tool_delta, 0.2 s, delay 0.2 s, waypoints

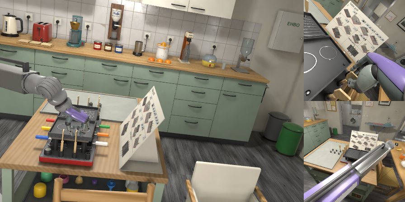R -212 574 1049, 0 100 2, 93 -1 35, 20, tips 15 30 122, 24 65 123, 6 65 123, -9 31 76, -18 32 67. Base. Camera 1580, 6 34 94, 99 -17 0

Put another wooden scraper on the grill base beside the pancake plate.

R500499482500500500499t500500500i500500500m500500500r500501502l500501501 B500500500
